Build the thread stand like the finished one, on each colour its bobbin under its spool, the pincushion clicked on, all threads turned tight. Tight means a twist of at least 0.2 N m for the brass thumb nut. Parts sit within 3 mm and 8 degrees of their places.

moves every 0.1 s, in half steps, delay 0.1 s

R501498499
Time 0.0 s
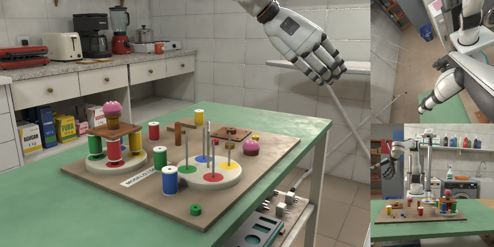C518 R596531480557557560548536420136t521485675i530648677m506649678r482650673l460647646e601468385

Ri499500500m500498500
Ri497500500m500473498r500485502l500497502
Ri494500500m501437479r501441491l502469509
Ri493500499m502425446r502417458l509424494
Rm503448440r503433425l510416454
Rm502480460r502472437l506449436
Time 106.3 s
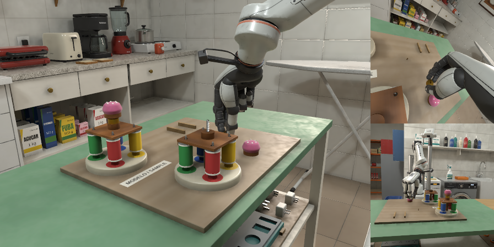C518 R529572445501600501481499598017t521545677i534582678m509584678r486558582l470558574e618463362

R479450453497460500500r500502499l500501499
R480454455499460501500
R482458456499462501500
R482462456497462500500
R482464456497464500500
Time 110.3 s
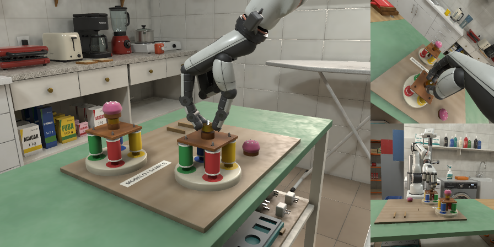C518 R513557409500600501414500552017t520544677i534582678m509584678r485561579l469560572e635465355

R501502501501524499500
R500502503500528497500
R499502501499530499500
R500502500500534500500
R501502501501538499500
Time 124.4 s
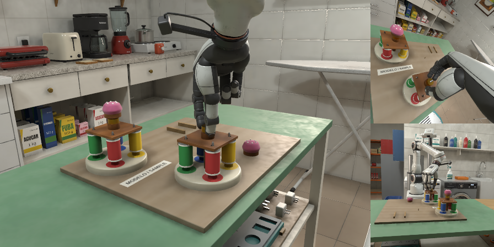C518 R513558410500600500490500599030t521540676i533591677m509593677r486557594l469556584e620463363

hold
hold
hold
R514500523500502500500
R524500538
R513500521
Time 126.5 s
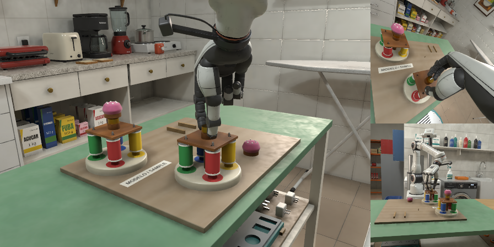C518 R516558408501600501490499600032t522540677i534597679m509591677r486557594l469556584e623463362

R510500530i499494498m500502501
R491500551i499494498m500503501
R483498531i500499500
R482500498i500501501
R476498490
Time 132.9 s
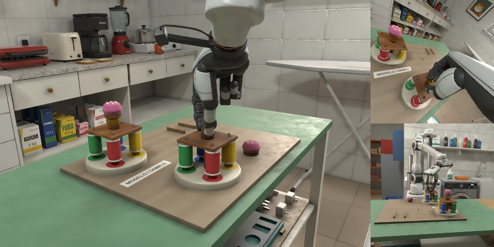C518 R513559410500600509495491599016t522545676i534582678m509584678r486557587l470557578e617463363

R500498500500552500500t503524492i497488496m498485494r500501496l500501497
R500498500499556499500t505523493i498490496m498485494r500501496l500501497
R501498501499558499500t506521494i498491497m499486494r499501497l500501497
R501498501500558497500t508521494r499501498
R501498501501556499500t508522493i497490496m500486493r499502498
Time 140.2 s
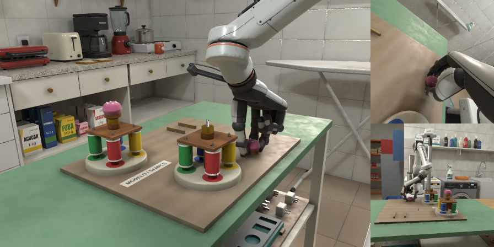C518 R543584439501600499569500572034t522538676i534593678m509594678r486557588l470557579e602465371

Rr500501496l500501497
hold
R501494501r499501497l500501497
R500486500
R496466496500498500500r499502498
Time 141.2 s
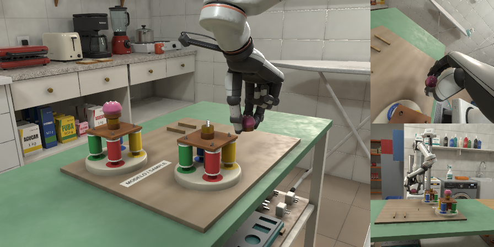C518 R536561432501600500561499579034t522538676i533593678m509594678r485560582l469559574e610463366

R438430437499476499500
R435438435497474500500
R434452433497474500500
R437470436499474501500
R447492446499480501500
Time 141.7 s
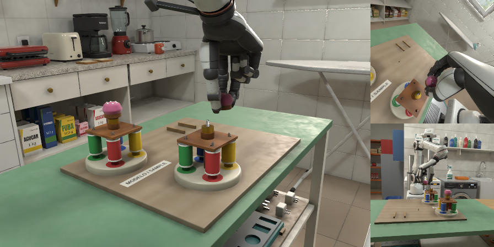C518 R518547415501600501541499591034t522538676i533593678m509594678r485560582l469559574e609464364

R468514467499488501500
R486520486499494501500
R497512494
R501502499
Rt499505499
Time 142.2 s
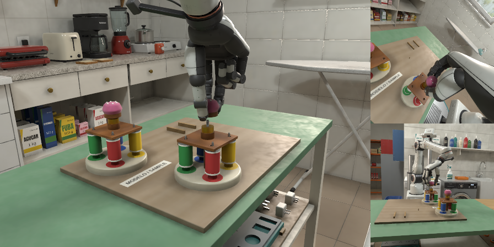C518 R513549410501600501536499593034t522538676i533593678m509594678r485560582l469559574e606464364

hold
R500502500501500501500
R500508497507498504500
R500510497510498504500
R501508499
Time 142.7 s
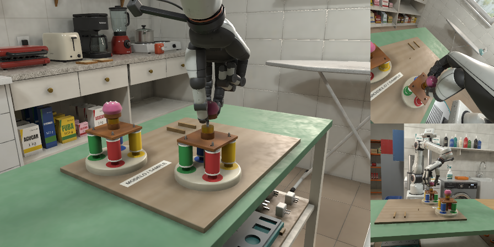C518 R513551410499600504535497594034t521538676i533593678m509594678r485560582l469559574e607464364

R501506501
R501504501
R501504501
R501504499
R503504500
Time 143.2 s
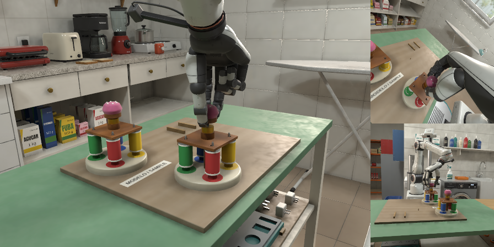C518 R513553410499600505535496593034t521538676i533593678m509594678r485560582l469559574e607464364

hold
R501498501
hold
hold
R501502501
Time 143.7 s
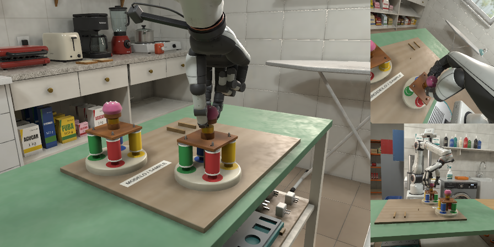C518 R513553410499600505535496593034t521538676i533593678m509594678r485560582l469559574e607464364

hold
R501504501
hold
hold
hold
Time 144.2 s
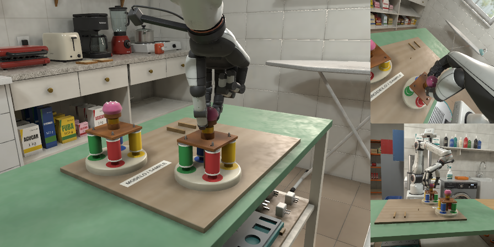C518 R513554410499600505535496593033t521538676i533593678m509594678r485560582l469559574e606464364

Rt500502500i500499500m500498499
Rt501500500i500500501m500499500
Rt500499500i500501500m500501500
Rt500499500i500502500m500502500
Rt500498500i500503500m500503500
R503496500t500497500i500503500m500503500
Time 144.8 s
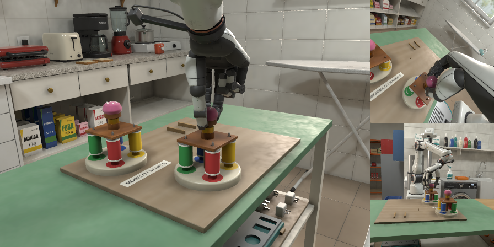C518 R513554410499600505535496593037t521536676i533594678m509596678r485560582l469559574e606464364

R501490501494500497500t500493500i500508500m500507500r500498503l501498503
R503486503489500497500i500508500r501496505l501497504
R503486503490500499500r500498509l501496505
R503488503t501499500l500499506
Rm500501500r500501505
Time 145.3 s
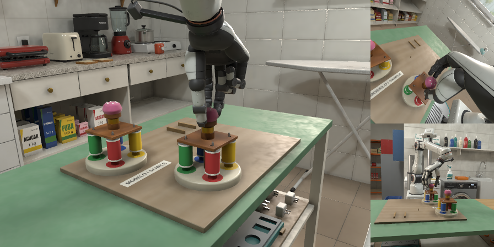C518 R513552410500600500535500594052t521530676i533603678m509603678r486556588l470555578e606464364

Rr500500503l500501504
Rr500500502l501500502
hold
Rl501500501
hold
R503498500t500505500i500494500m500495500
R503496500
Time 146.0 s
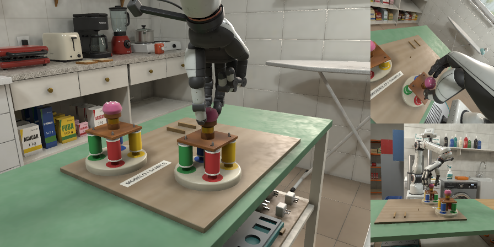C518 R513551410500600499535500594053t521529676i533604678m509604678r486557594l470555585e606464364

Rt500504500i500494500m500495500
R501500501501500499500t500504500i500494500m500495500
Ri500494500m500495500
R501500499t500499500i500498500m500495500
Rt500506499i500496499m500497499l500500499
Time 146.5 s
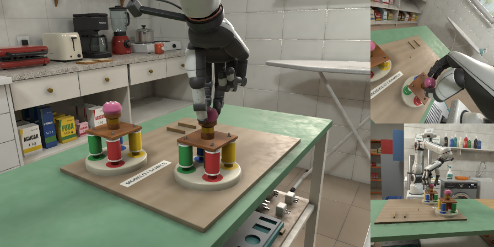C518 R513551410501600500535500594039t521535677i534595679m509596678r486557594l470555585e606464364

Rt502520496i499490497m499492497r500501496l500501497
R501502501t503532491i498484495m499486494r500500496l501500496
R501504501t503534489i497483494m499485493r500500496l501501496
R503508500t503534489i497482495m500483494r500500496l501501496
R503512500r500500496
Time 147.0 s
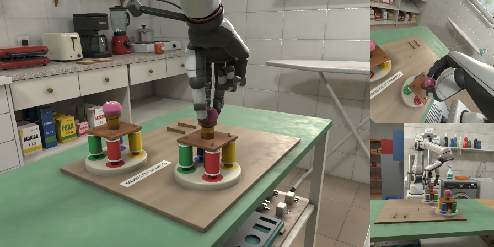C518 R513551410501600500535499594034t521538676i534593678m508594677r486557589l470556580e606464364

R503516500500500500500m500484495r500501496l501501497
R503520500r500501496l500501497
R503524500
R501526501r499501496l500501497
R501528501
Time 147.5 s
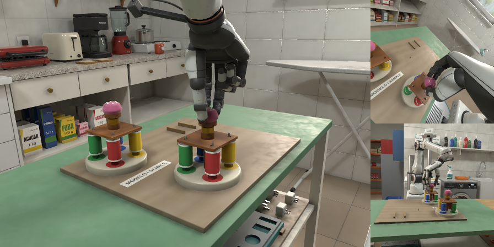C518 R513551410500600501535499594034t521538676i534592678m509594677r486558584l470558575e606464364

hold
Rr500502498l500501499
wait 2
R503524500t501518496i499491498m500492498
R501520499t501500500i500499500m500499500r500499501
R501518499t500499500i500501500m500501500
R501514499t500499500i500502500m500502500
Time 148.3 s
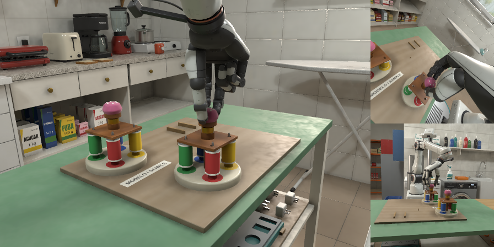C518 R513551410500600501535499594035t521537676i534593678m509594677r486560580l469560573e606464364

Rt500500499i499501500m500501500
Rt500499500i499502500m500501500
Rt500496500i499506500m500504500r500499503l500499502
Rt500497500i500506499m500505500r500498509l501496505
R501498501t500503500i500496499m500498500r500498512l501496511
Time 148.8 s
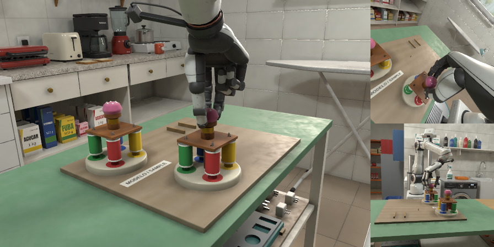C518 R513553410501600500535499594044t521533676i533598678m509598678r486559581l469559573e606464364

Rt500505500i500495500
R501496501i500497500
R503498503t500499500i500502500m500499500
R503500503t500503500i500499500r500500499l501501500
Rr500501497l501501497
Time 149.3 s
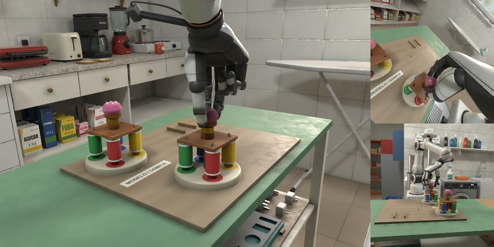C518 R513553410501600500535499594041t521534677i533597678m509597678r486557593l469555584e606464364

Rr500500496l501501496
R503498500t500505499i500498500m500498500r500500496
R503496500r500501497l500501497
Rr500501497
Rm500498499
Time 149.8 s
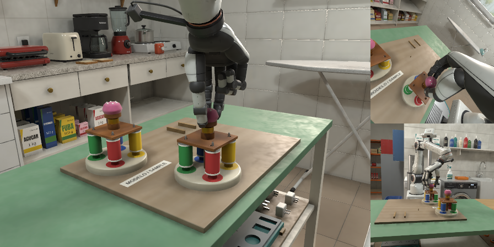C518 R513553410501600500535499594040t522535677i534596678m509597678r486557588l470557580e606464364

hold
Rr499501499
Rt500503500m500499500
R501496501t500501500i500499500r501500500
Rt500499500i500501500m500501500r501499500
R501496501t500499500i500502500m500501500
R503492500t500498500i500503500m500502500
R506468497500502503500t500498500i500503500m500503500
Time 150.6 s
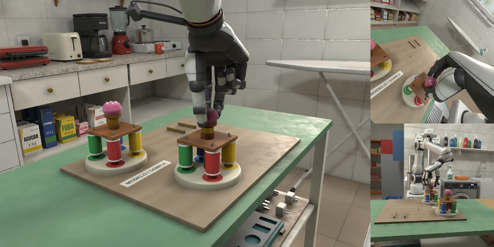C518 R513552410501600500535499594043t522533677i534597678m509598678r487558586l470557578e606464364

R507440490501506507500t500495500i500507500m500506500r499500501l500500501
R514420475508514517500t500492500i500510500m500509500r499500503l500500502
R521416456513522527500r499501505l501498504
R527430445517528534500r500500503l501498504
R527452442520532534500r500500503l500499503
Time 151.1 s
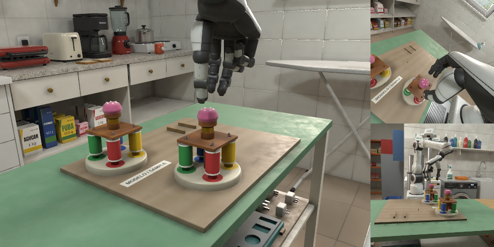C518 R515536405488599507544499590060t521526677i534608678m509607678r486558589l470556581e615463363

R526474444521530533500r500500503l500500502
R522486448520526528500r500500502
R519498453517524523500
R513506465514520517500
R509514477510512510500i500499500
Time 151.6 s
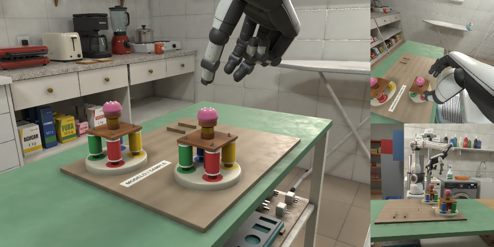C518 R520528391465588532566499575063t521524677i534609678m509608678r486558593l470555584e624463365

R506518486506508506500
R504512493
hold
R501500501500500500500
hold
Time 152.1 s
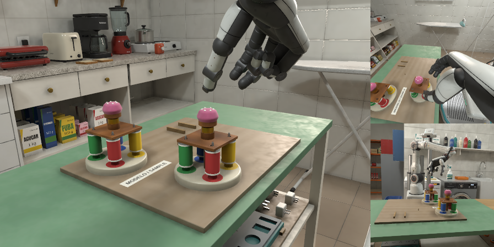C518 R521530388462584539572499570062t521524677i534608678m509608678r486558593l470555584e622463365

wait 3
R501500501
hold
R500502500
hold
hold
R501498501
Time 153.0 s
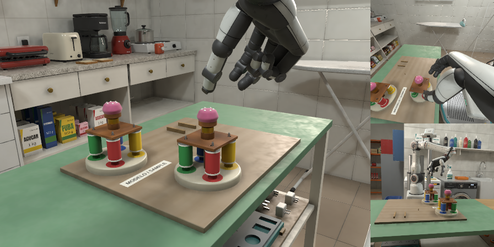C518 R520531388462584540572499570062t521524677i534608678m509608678r486558593l470555584e622463364

hold
hold
hold
hold
hold
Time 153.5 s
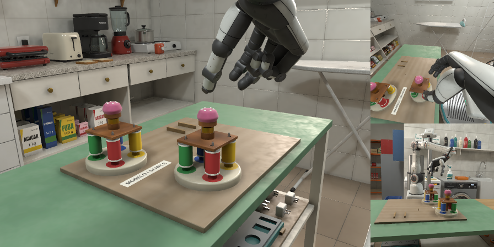C518 R520531388462584540572499570062t521524677i534608678m509608678r486558593l470555584e622463364

hold
hold
hold
hold
hold
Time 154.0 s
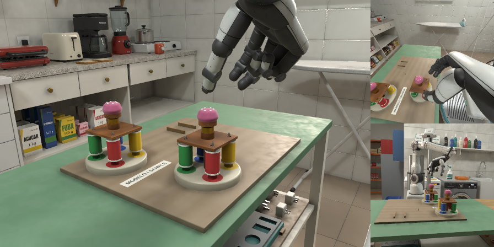C518 R520531388462584540572499570062t521524677i534608678m509608678r486558593l470555584e622463364

done
